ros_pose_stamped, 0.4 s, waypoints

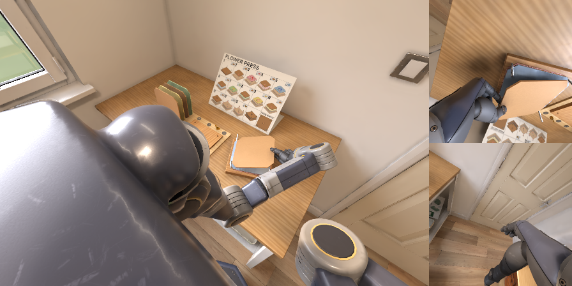R 421 -257 1054, 0 0 -100, 100 0 0, 96, tips 15 -12 123, 21 106 124, 4 106 125, -13 107 122, -28 104 102. L 527 322 904, 1 95 -30, -29 29 91, 0, tips 15 -40 124, 16 -54 125, 7 -45 63, -10 -43 56, -22 -42 51. Base. Head 58 50. Camera 75 66 1507, 34 54 -77, 85 -53 0
right_pose: {position: {x: 0.4207, y: -0.2568, z: 1.0539}, orientation: {x: -0.707, y: -0.707, z: 0.001, w: 0.001}}
right_gripper: {position: 0.0960}
right_thumb: {thumb_x: 0.0149, thumb_y: -0.0120, thumb_z: 0.1231}
right_index: {index_x: 0.0211, index_y: 0.1056, index_z: 0.1242}
right_middle: {middle_x: 0.0039, middle_y: 0.1063, middle_z: 0.1253}
right_ring: {ring_x: -0.0125, ring_y: 0.1067, ring_z: 0.1216}
right_little: {little_x: -0.0282, little_y: 0.1044, little_z: 0.1022}
left_pose: {position: {x: 0.5273, y: 0.3220, z: 0.9043}, orientation: {x: -0.118, y: 0.798, z: 0.584, w: 0.091}}
left_gripper: {position: 0.0000}
left_thumb: {thumb_x: 0.0149, thumb_y: -0.0405, thumb_z: 0.1238}
left_index: {index_x: 0.0163, index_y: -0.0541, index_z: 0.1251}
left_middle: {middle_x: 0.0068, middle_y: -0.0447, middle_z: 0.0631}
left_ring: {ring_x: -0.0105, ring_y: -0.0431, ring_z: 0.0557}
left_little: {little_x: -0.0220, little_y: -0.0417, little_z: 0.0508}
base: {forward: 0.0000, left: 0.0000, turn_left: 0.000}
head: {pan: 1.010, tilt: 0.873}

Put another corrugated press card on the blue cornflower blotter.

right_pose: {position: {x: 0.4207, y: -0.2563, z: 1.0539}, orientation: {x: -0.707, y: -0.707, z: 0.001, w: 0.000}}
left_pose: {position: {x: 0.5215, y: 0.3280, z: 0.8843}, orientation: {x: -0.095, y: 0.780, z: 0.614, w: 0.069}}
left_gripper: {position: 0.0005}
left_thumb: {thumb_x: 0.0173, thumb_y: -0.0533, thumb_z: 0.1190}
left_index: {index_x: 0.0182, index_y: -0.0410, index_z: 0.1196}
left_middle: {middle_x: 0.0068, middle_y: -0.0446, middle_z: 0.0630}
left_ring: {ring_x: -0.0107, ring_y: -0.0434, ring_z: 0.0555}
left_little: {little_x: -0.0216, little_y: -0.0417, little_z: 0.0508}
base: {forward: 0.0004, left: -0.0006, turn_left: -0.001}
head: {pan: 1.007, tilt: 0.873}
